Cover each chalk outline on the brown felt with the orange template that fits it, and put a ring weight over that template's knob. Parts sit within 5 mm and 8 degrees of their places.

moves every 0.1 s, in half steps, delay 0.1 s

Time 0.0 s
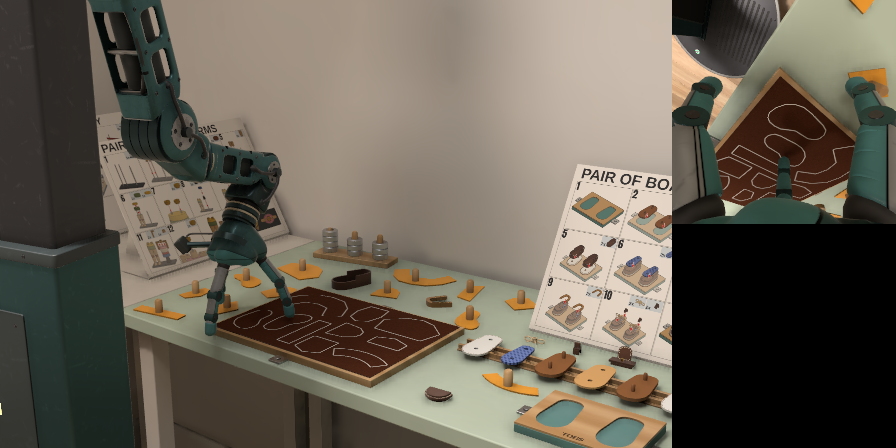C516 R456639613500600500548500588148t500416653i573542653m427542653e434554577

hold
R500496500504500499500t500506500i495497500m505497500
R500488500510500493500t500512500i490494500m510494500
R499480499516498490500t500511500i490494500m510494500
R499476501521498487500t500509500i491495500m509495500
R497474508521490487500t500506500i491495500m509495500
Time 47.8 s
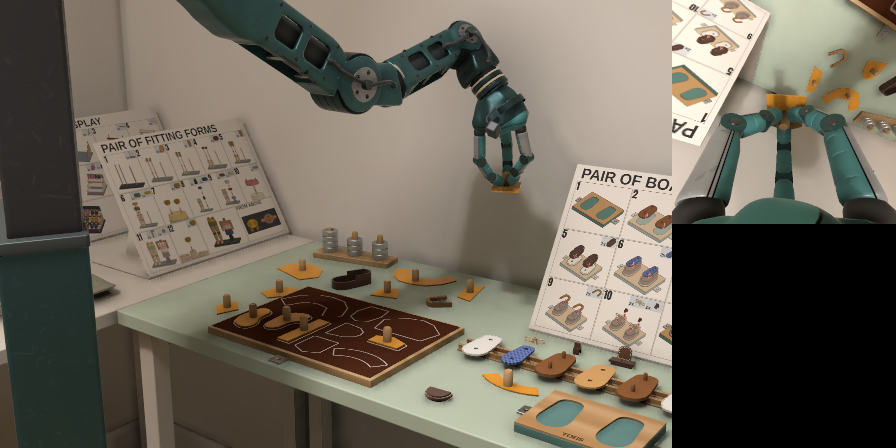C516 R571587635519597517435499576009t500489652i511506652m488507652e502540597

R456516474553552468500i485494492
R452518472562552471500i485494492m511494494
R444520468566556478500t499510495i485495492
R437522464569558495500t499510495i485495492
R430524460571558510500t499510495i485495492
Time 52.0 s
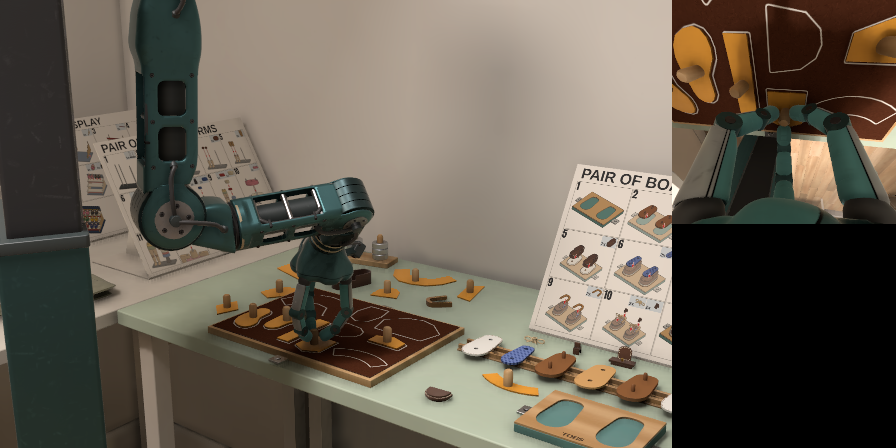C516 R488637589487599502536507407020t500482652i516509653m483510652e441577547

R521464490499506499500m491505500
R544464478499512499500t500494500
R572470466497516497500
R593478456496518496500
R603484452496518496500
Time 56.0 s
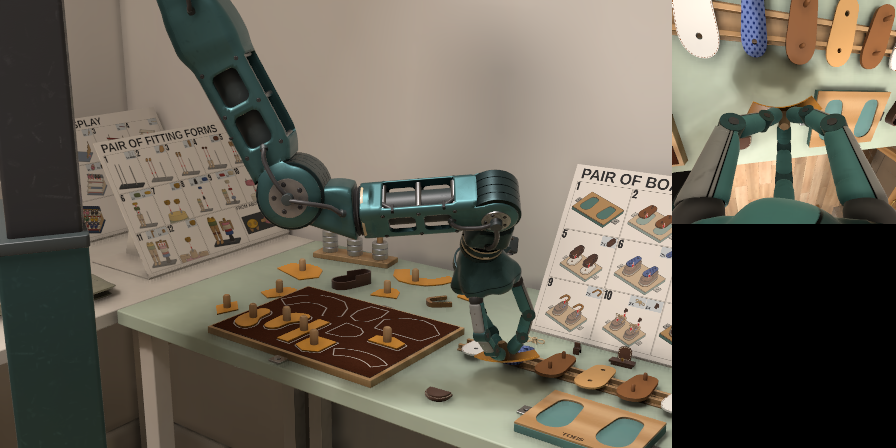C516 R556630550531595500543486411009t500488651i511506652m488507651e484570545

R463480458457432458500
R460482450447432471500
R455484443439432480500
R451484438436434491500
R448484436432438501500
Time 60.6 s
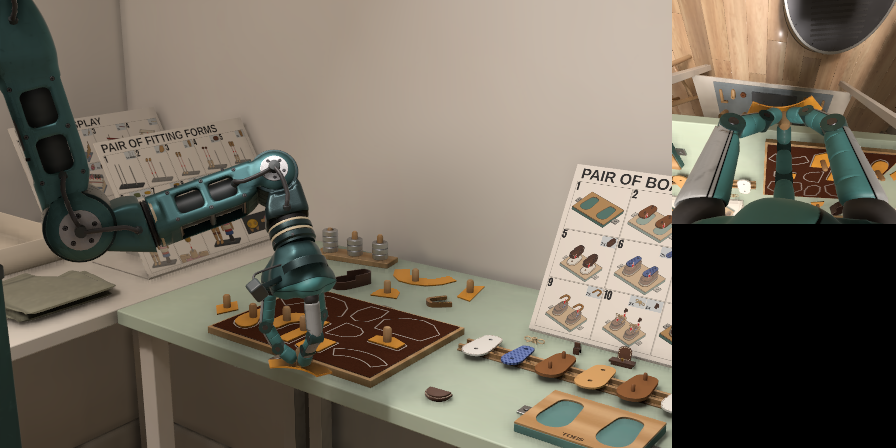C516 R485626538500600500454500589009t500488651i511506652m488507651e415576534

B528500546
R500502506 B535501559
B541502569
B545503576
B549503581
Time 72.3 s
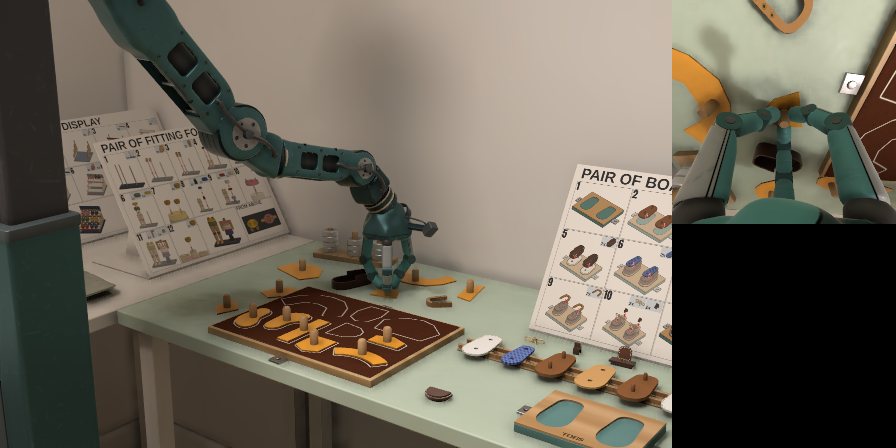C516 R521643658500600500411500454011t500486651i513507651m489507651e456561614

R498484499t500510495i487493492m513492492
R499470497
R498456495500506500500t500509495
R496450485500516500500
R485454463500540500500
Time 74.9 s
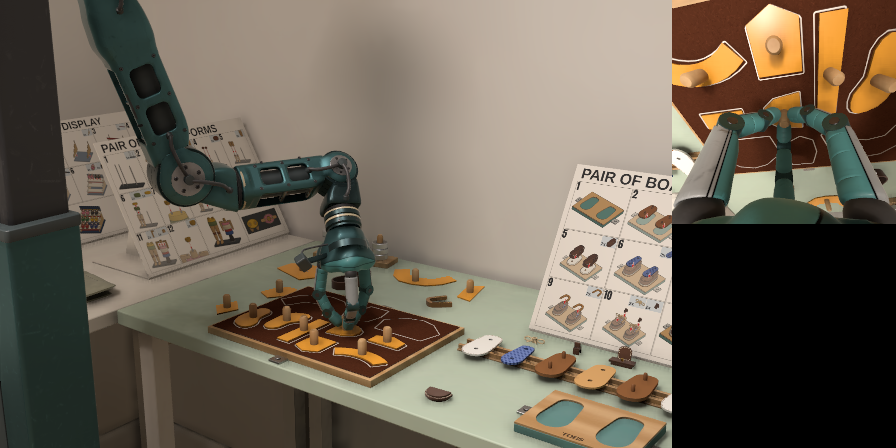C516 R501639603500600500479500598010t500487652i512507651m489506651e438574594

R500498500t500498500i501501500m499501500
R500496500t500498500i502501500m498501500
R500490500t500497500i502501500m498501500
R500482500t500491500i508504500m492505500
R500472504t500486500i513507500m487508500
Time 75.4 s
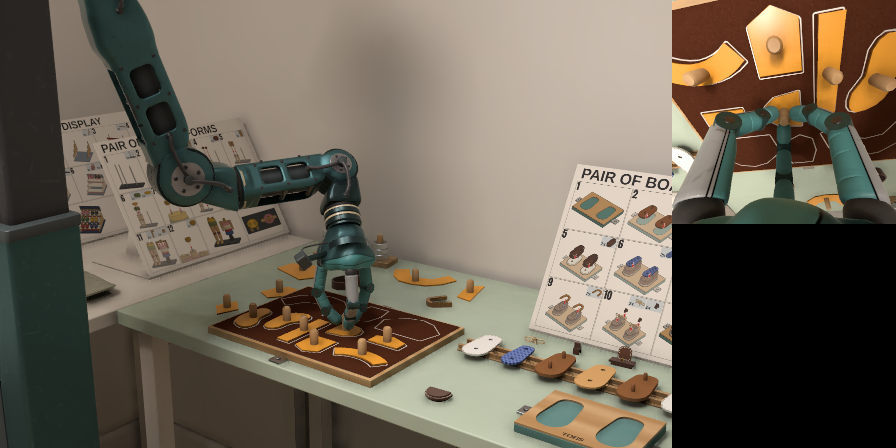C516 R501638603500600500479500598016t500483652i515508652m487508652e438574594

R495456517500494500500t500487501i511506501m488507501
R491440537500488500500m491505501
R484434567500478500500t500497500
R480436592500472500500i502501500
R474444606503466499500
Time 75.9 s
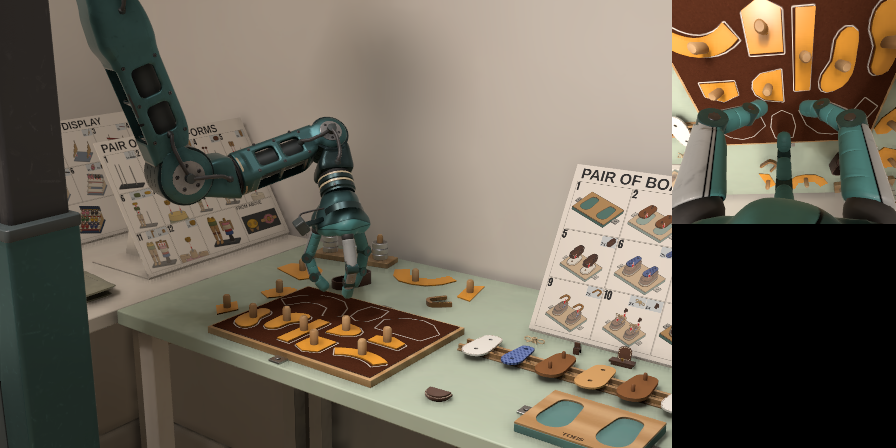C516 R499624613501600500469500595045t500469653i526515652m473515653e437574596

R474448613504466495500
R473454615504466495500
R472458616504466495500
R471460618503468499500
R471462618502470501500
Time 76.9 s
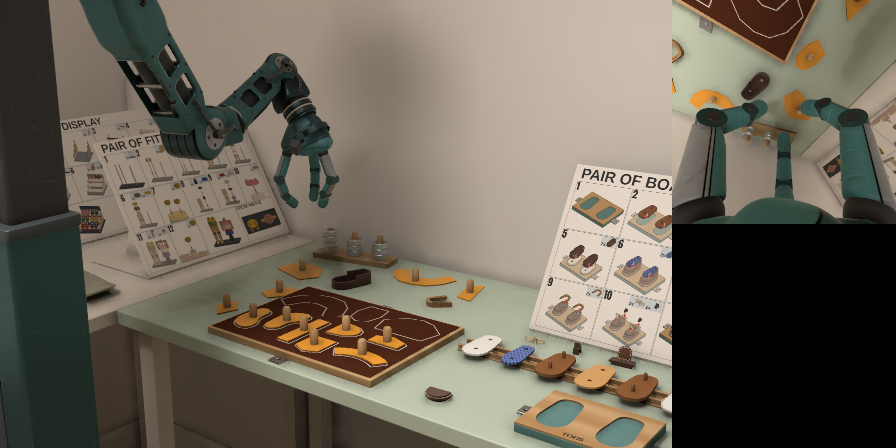C516 R485603673502600502423500564046t500469652i527516652m473516653e439563625

R480478587497486503500
R486484568499488502500
R490488550502492501500
R495492528502496501500
R497496512
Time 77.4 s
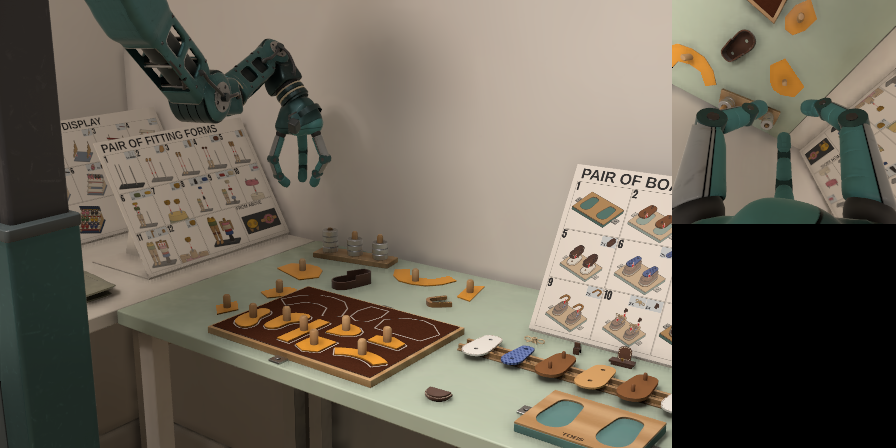C516 R480598692500600500417500555046t500469652i527516652m473516653e440550641

R498498504500498500500
hold
hold
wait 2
R500508500e500508500
R500520500e500520500
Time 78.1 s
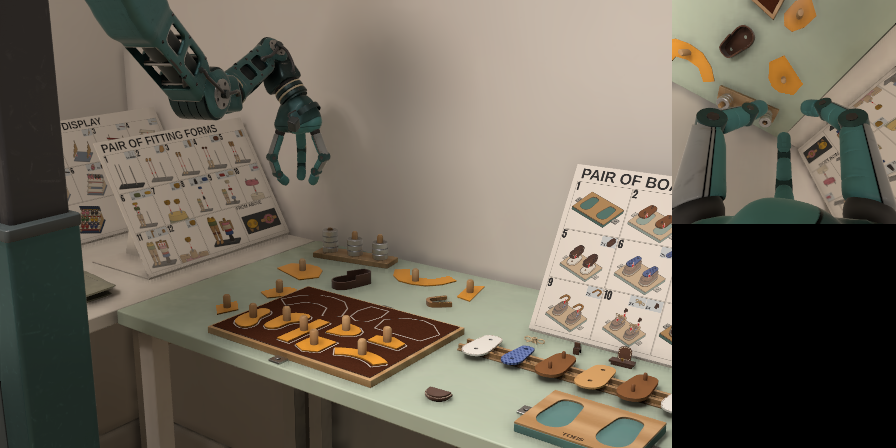C516 R480598693500600500416500554046t500469652i527516652m473516653e440549642

R500532500e500534500
R502544501e500542500
R502554501e501548498
R500556500e499548497
R500550500e499546497
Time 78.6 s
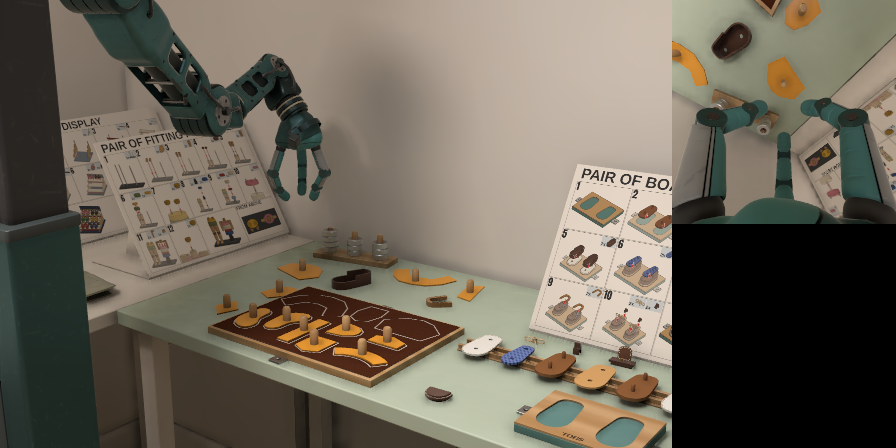C516 R480607693500600500416500554046t500469652i527516652m473516653e440558642

R500546500e500546500
R500544500e500546500
R500546500e498546499
R500544500e500546500
R500544500e500546500
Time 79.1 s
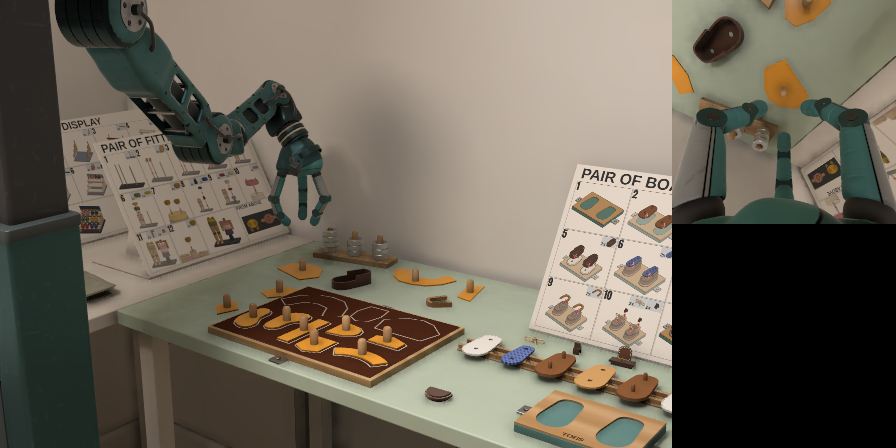C516 R480620693500600500416500554046t500469652i527516652m473516653e440570642

R500544500e500546500
R500546500e500546500
R500544500e498546499
R500538500e500546500
R500524500e500536500
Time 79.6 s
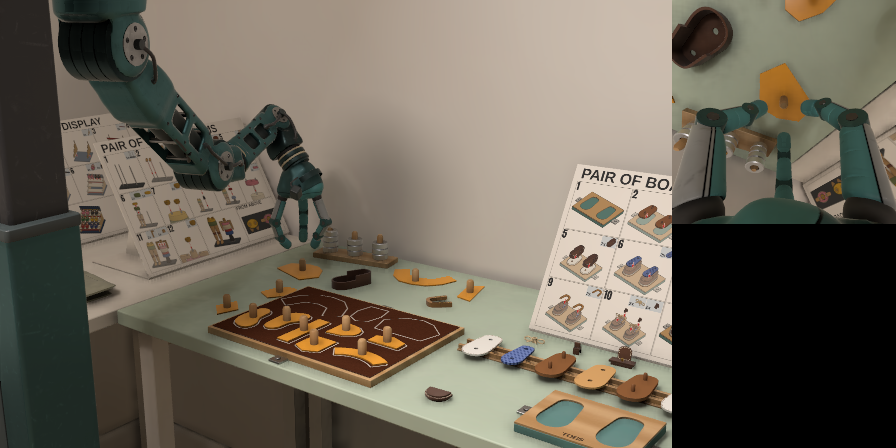C516 R480632693500600500416500554046t500469652i527516652m473516653e440582642

R500510500
hold
hold
hold
hold
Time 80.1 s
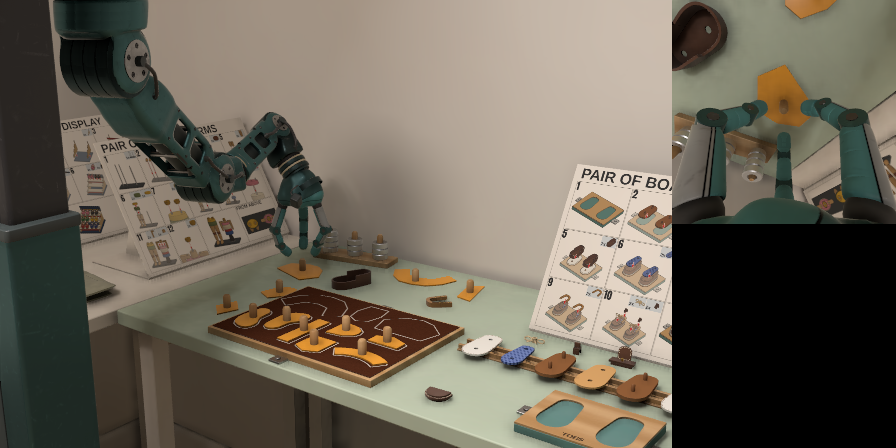C516 R480635693500600500416500554046t500469652i527516652m473516653e440586643

R500518500t500505500i495497500m505497500
R501534503t500511500i491495500m510494500
R499538502t500512500i490494500m511494500
R499530502t500512500i490494500m511494500
R500520500t500506500i495497500m505497499
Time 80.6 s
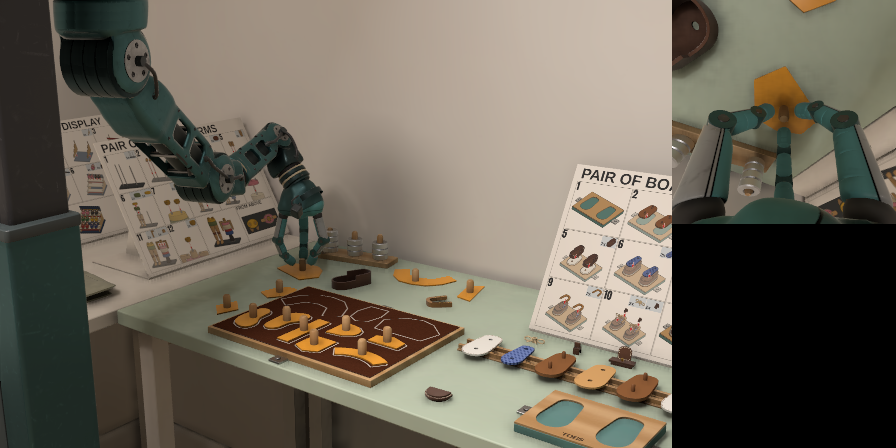C516 R480641693500600500416500554025t500480652i519511653m482510653e440586642

R502510501t500504498i495497497m506497497
Rt500502500i498499500m502499500
R500500500t500503501i497498501m503498501
hold
R498496499t500501500i499499500m501499500
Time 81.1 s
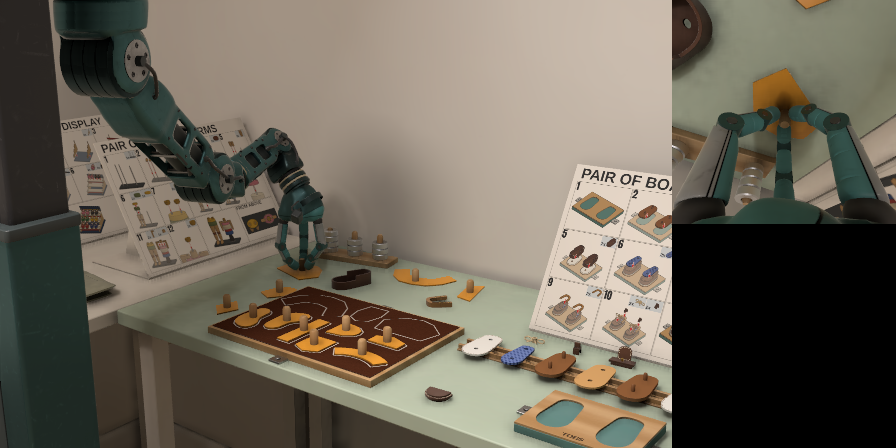C516 R480643694500600500416500554013t500486653i514508653m488507653e440586642

R498484499t500504497i494497496m506497496
R501472498t500508495i490494493m510494493
R505460493t500507497i491495495m509495495
R510454481500496500500t500508496i489494494m511494494
R524456454500490500500t500509495i489493493m511493493
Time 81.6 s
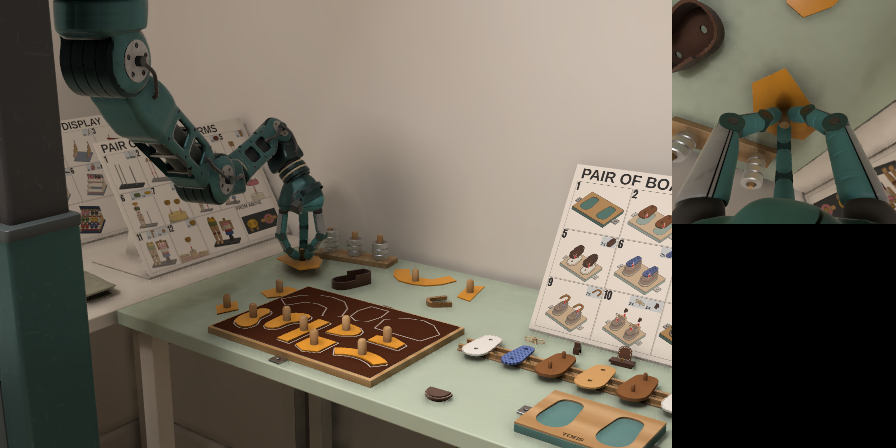C516 R481636693500600500416500554009t500487652i512507652m489506652e440586642

R538466425500484500500
R553476401500482500500
R559482386500484500500
R564486381500488500500
R563490383500490500500
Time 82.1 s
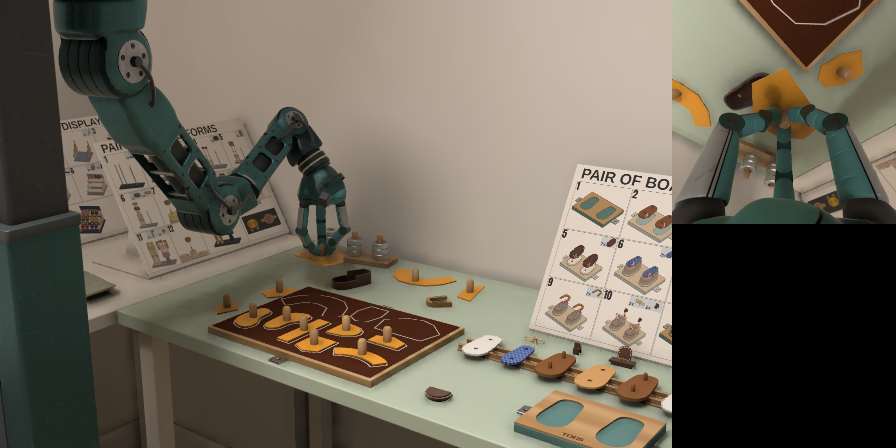C516 R493629670500600501410500543009t500488651i512507651m490506651e443597629

R563494383498492499500
R562496381
R561498382498496499500
R563502383500496500500
R563506383500494500500
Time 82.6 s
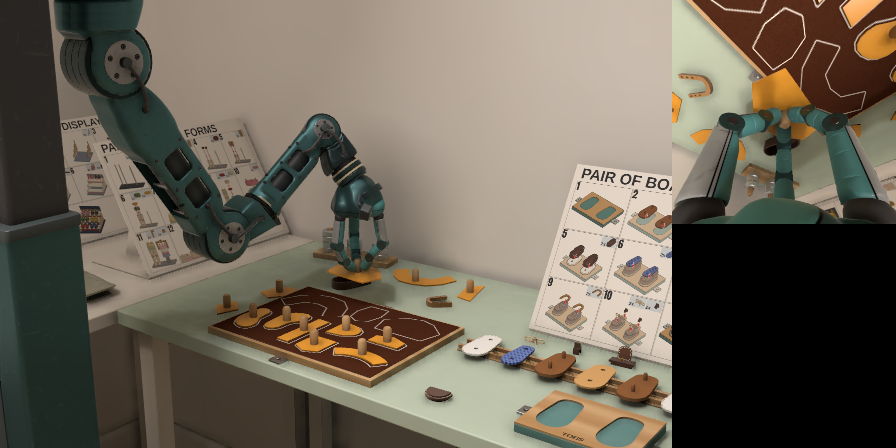C516 R509627639500600500407500537009t500488651i512507651m490506651e448603612

R563508383500492500500
R558512390498490499500
R553516401499488497500
R543522420499490497500
R531528442500492500500
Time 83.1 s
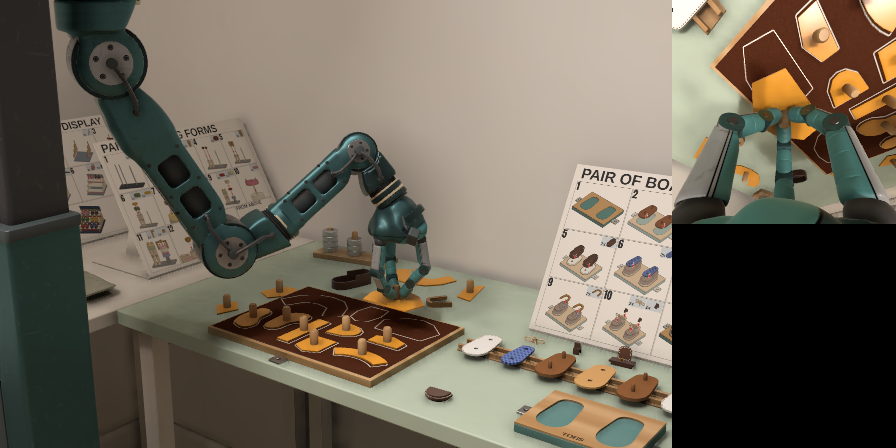C516 R524631611500600501404500529009t500488651i512507651m490506651e453605598

R518538468500496500500
R505542489
R498532499
R499516502
hold
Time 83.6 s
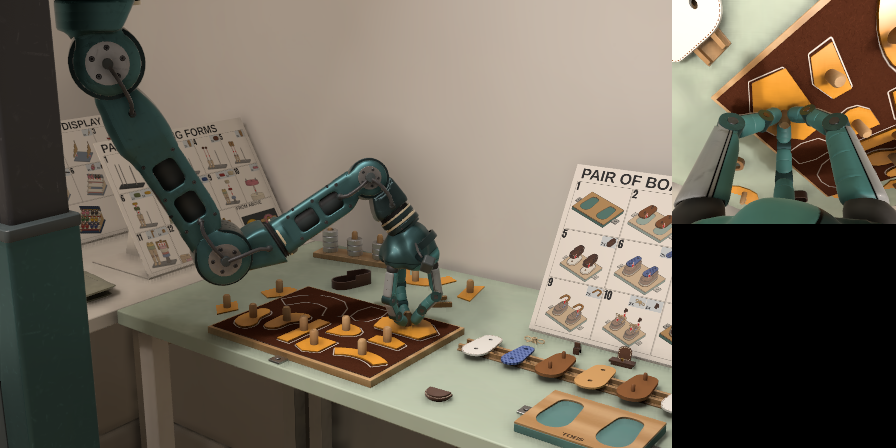C516 R527639605500600501404499527009t500488651i512507651m490506651e452606593

hold
R500500500
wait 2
R502496501
R506494502500502500500
hold
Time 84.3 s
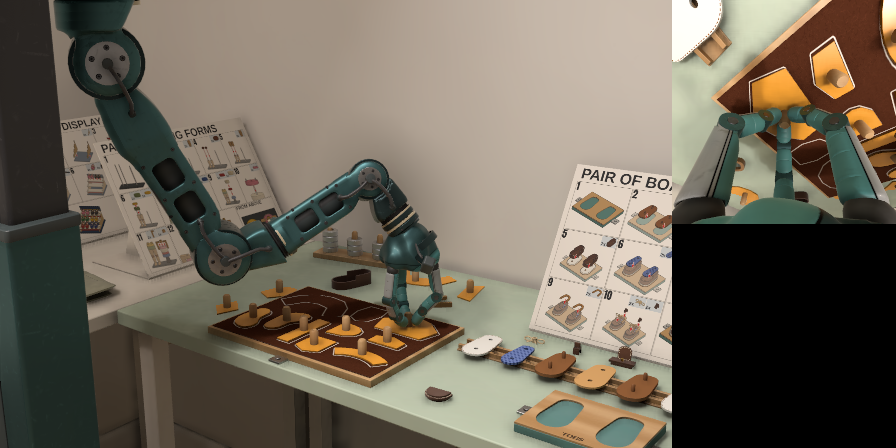C516 R528639605500600501404500527009t500488651i512507651m490506651e452606593

R501502503
hold
hold
R500500500
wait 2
R500502500t500504498i494496497m506497497
Rt500501500i499500500m501500500
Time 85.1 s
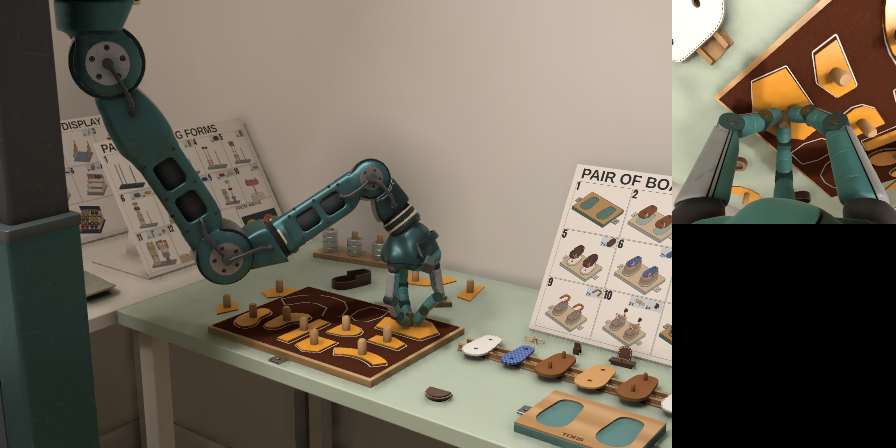C516 R528639606500600500404500528009t500488651i512507651m490506651e452606594

Rt500499500i501500500m499500500
R500498500t500498500i501501500m499501500
R500496500t500498499i502501499m498501499
R500490500t500497500i502501500m498501500
R500482500t500491500i508504500m492505500
R499474502t500486501i513507501m487508501
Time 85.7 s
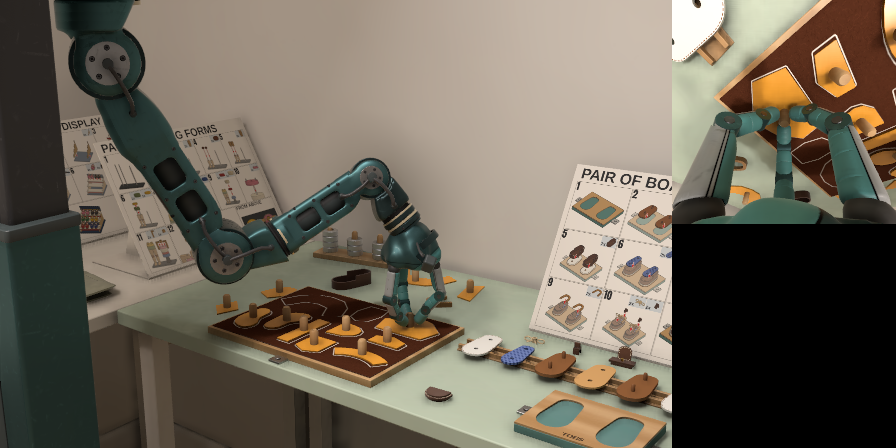C516 R528639606500600501404500528015t500485651i514508651m487507651e452606594

R502466516500498500500t500487501m488507501
R505462535500496500500
R508466562500494500500m496502500
R510474585500492500500m498501500
R512482601500490500500t500499500
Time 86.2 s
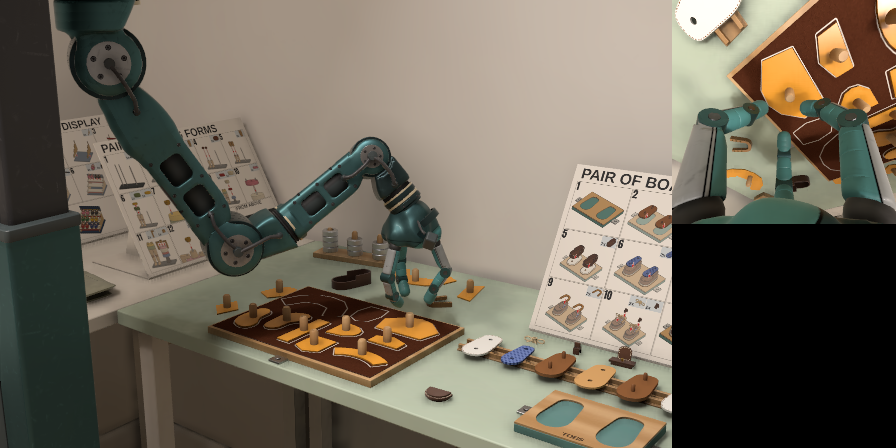C516 R529631612500600501403500526044t500470653i527515652m474515652e456603598

R514488604500490500500
R514494606500490500500
R512496605500490500500
R513500603500490500500
R514504604501490498500
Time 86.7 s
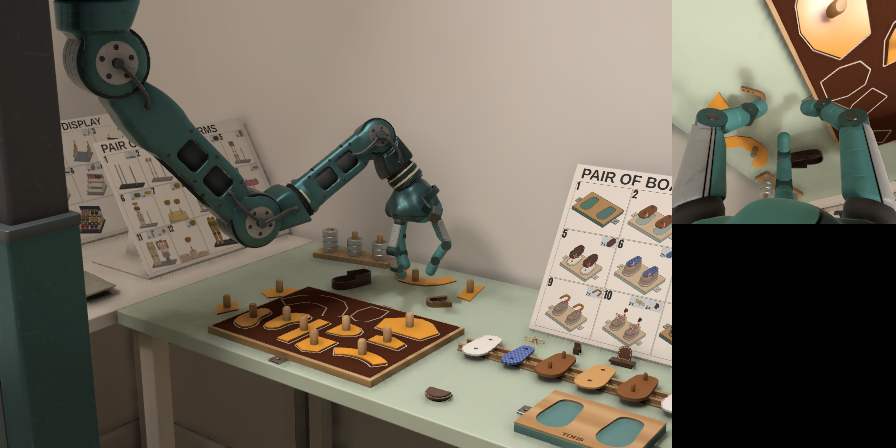C516 R532628639500600500401500517046t500469653i527516652m473515652e462595611

R514508604501492498500
R513512603
R510518593501498498500
R509524580
R508528553502498501500
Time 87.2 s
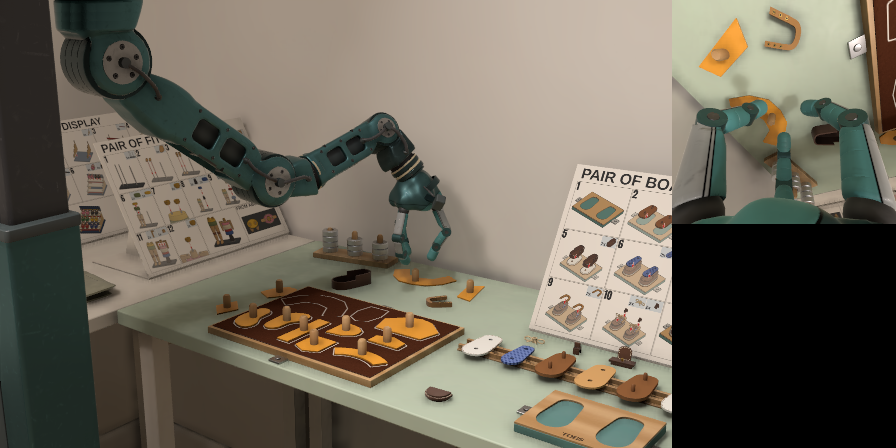C516 R535630666500600499401500511046t500469653i527516652m473516652e467582626

R504528532
R501522513
R500512504501500498500
hold
hold
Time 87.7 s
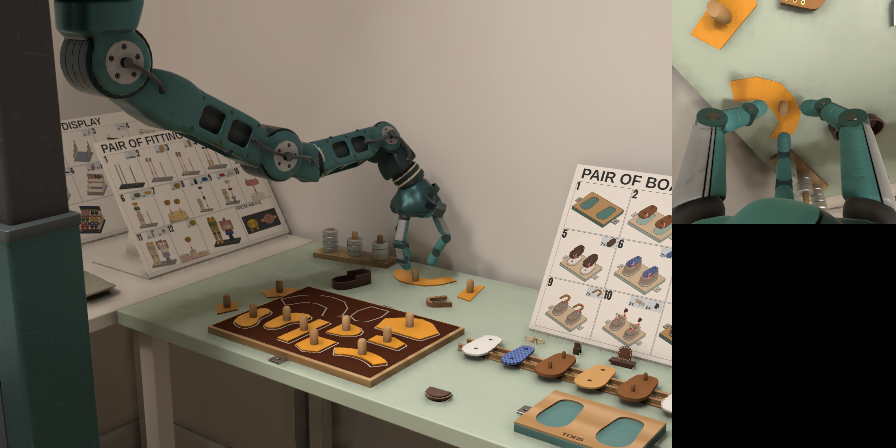C516 R536636674500600500401500510046t500469653i527516652m473516652e470574632

hold
R500514500t500506500i495497500m505497500
R502528501t500511500i490495500m509495500
R501532503t500512500i490494500m510494500
R502526501t500512500i489494500m511494500
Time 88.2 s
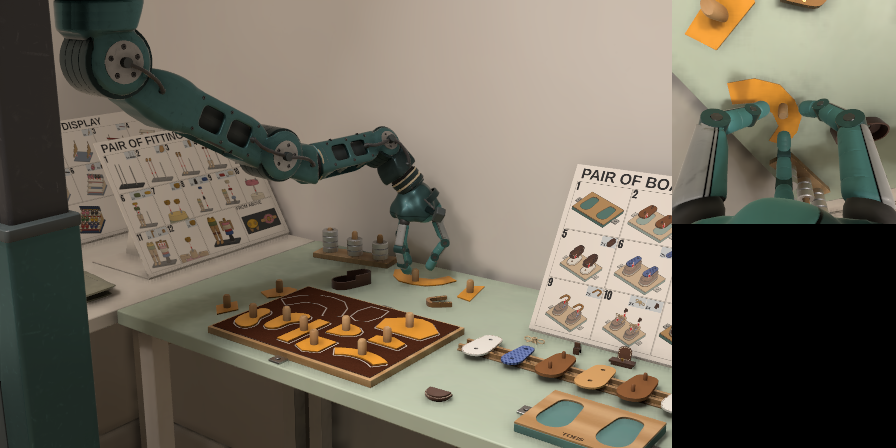C516 R536639674500600500401500510037t500474653i523513653m477513653e470573632

R500516500t500504499i497498499m503498499
R500506500t500505498i494496497m506497497
Rt500502500i498499500m502499500
Rt500503501i497499501m502499501
Rt500503501m502499501
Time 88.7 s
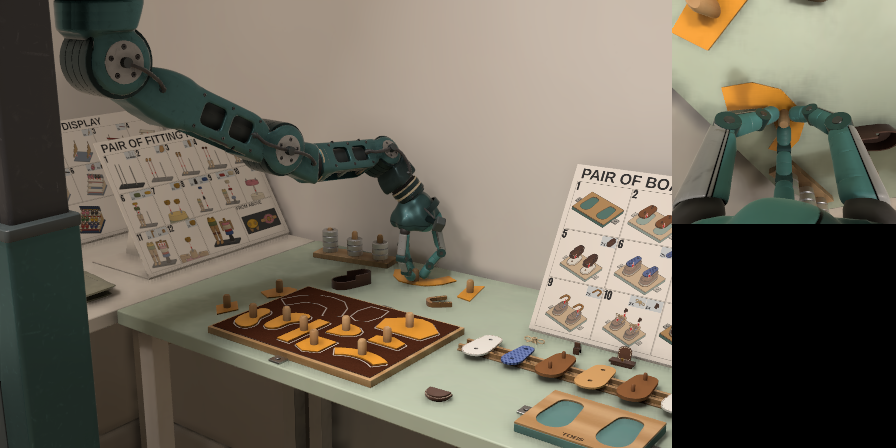C516 R536643674500600500401500510014t500485651i513508651m487508651e471571633

R500498500t500501500i499500500m501500500
R500492500t500505498i494496497m506496497
R500484500t500509495i489493493m511494493
R500476500t500510494i487492492m513492492
R498470499m512493493
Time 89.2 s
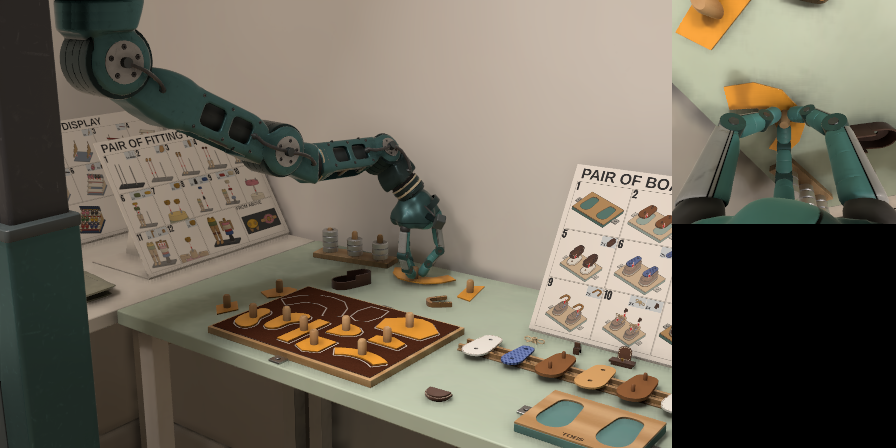C516 R537641674500600500401500510010t500487652i512507652m488507652e470572633

R500474500
R500482500t500509496
hold
hold
hold
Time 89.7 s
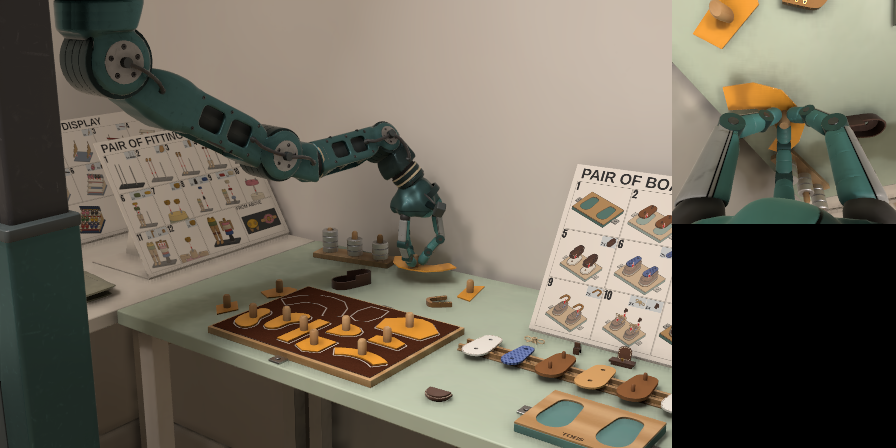C516 R537636674500600500401500510009t500488651i511506651m489507651e470574632

R500496500
R500488500e502488501
R500478500e502474501
R500464500e502460501
R500454500e500456500
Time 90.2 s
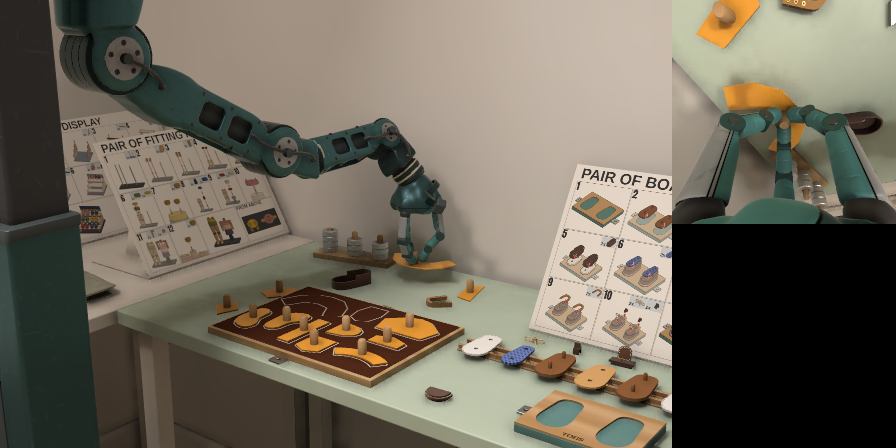C516 R537633674500600500401500510009t500488652i511506651m489507651e470571632

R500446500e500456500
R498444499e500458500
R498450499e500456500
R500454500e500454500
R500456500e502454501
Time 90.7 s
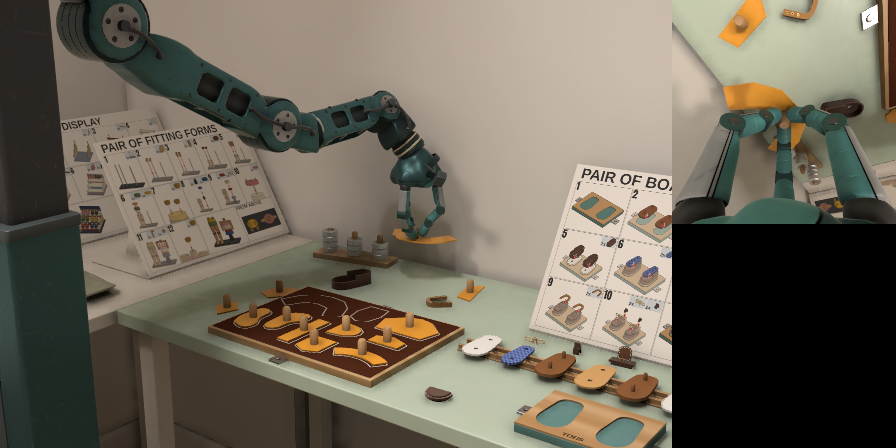C516 R537620674500600500401500510009t500488652i511506651m489507651e470560632

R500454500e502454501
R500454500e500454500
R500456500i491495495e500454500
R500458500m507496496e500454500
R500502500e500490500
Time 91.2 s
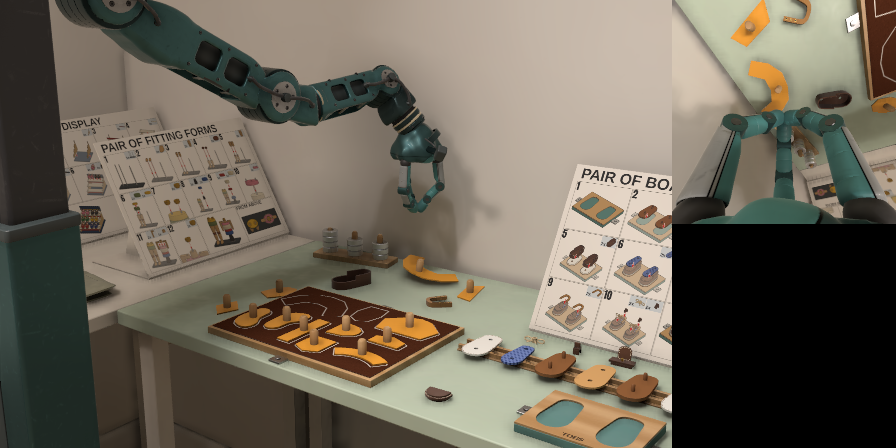C516 R537608674500600500401500510000t500492650i506504649m493504649e470548632

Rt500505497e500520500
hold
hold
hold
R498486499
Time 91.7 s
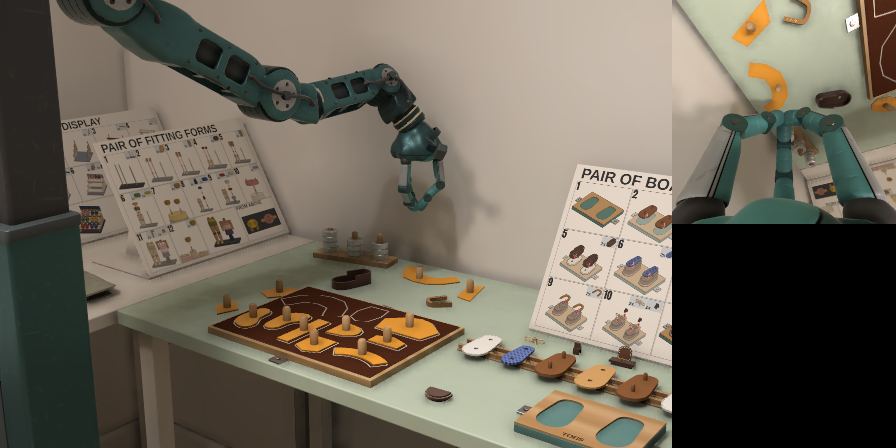C516 R537609675500600500401500510000t500492650i506504649m493504649e470548632

R501472503500502500500t500501499i496498498m504498498
R505454509500508500500t500489502i508505502m492505502
R510440513500512500500t500479502i519511503m482511503
R509442515500514500500t500479502i520511503m480511503
R508454512500514500500t500486501
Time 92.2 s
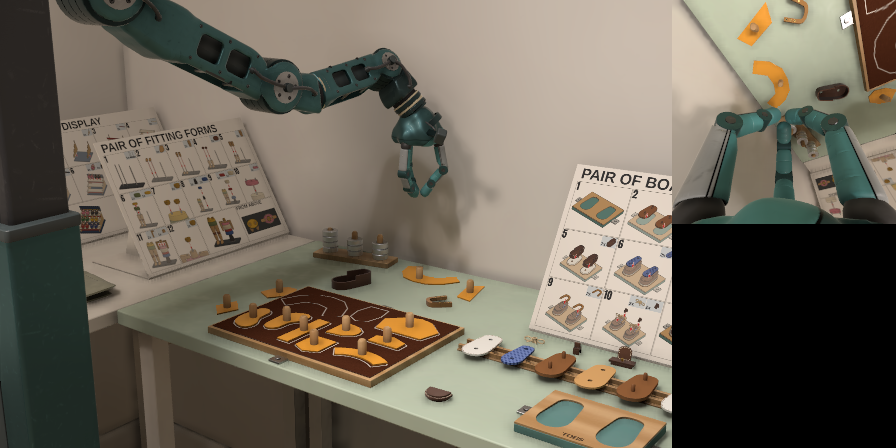C516 R538600676500600500401500515015t500483651i513507650m487507650e471544634

R503474508499510502500
R502488505
R501496503
hold
hold
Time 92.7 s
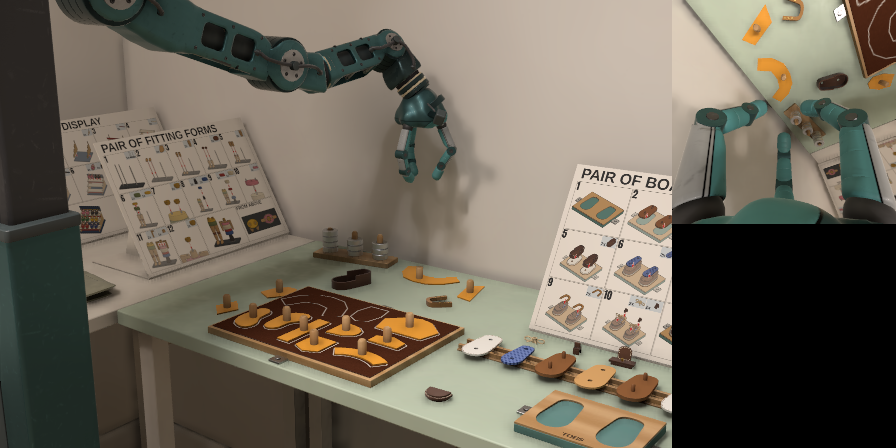C516 R539593678500600500402500522046t500469652i527516652m473516652e473536637

R500502500
R500510500e498514499
R500524500e498528499
R500538500e498540499
R500546500e500544500
R500554500e500546500
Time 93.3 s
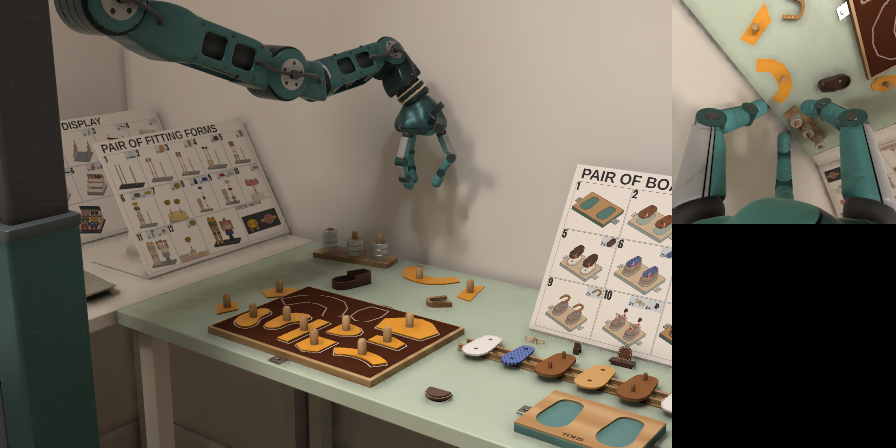C516 R539598678500600500402500522046t500469652i527516652m473516652e473541637

R500554500e500546500
R500550500e500546500
R500544500e500546500
R500544500e500546500
R500546500e500546500
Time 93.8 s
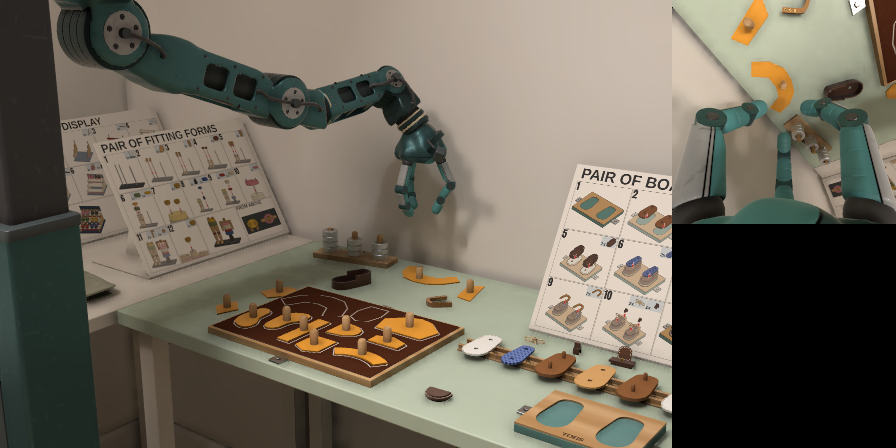C516 R539612678500600500402500522046t500469652i527516652m473516652e473553637

R500546500e500546500
R500546500e500546500
R500546500e500546500
R500544500e500546500
R500544500e500546500
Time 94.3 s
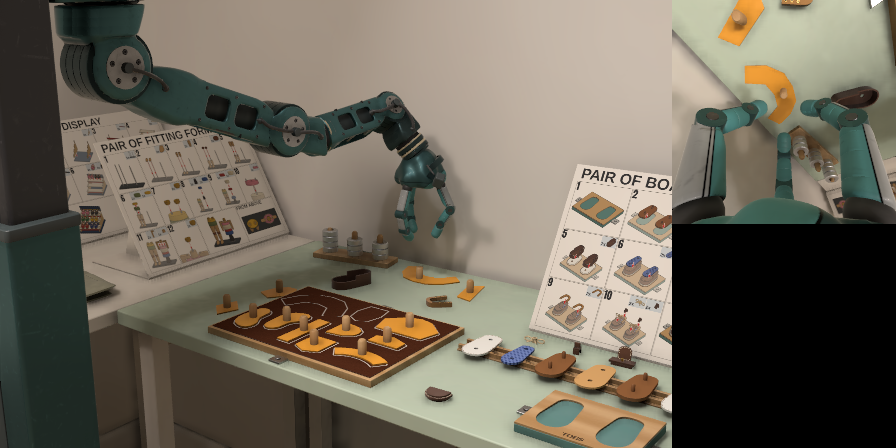C516 R539624678500600500402500522046t500469652i527516652m473516652e473565637

R500544500e500546500
R500540500e500546500
R500530500e500544500
R500518500e500528500
hold
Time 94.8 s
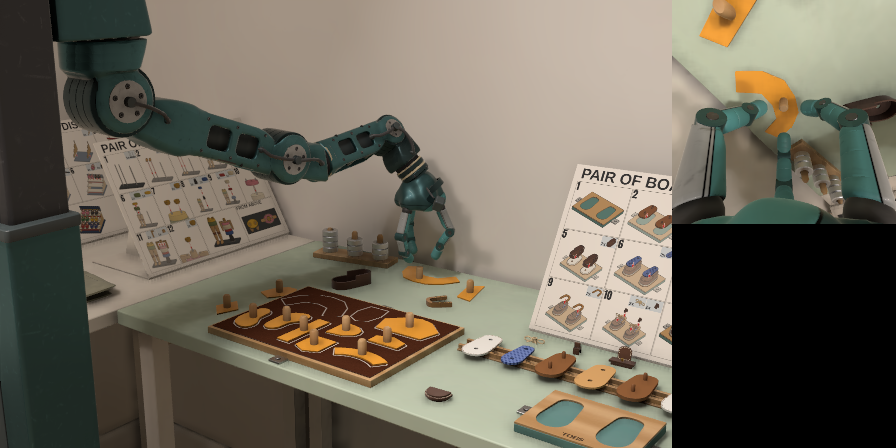C516 R539634678500600500402500522046t500469652i527516652m473516652e473577637

hold
hold
hold
R500518500t500501500i499499500m501499500
R498534499t500507500i494497500m506497500
